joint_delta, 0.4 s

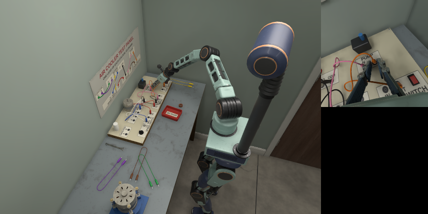R joints 64 69 31 77 -2 12 -47, 614 -433 59, 60 -7 -79, -15 -99 -3, 22. Torso joints 428. Base. Camera 90 861 1245, 24 -65 -72, -95 -32 -2

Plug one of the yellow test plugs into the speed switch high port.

R524432510557507513510500 B500500500
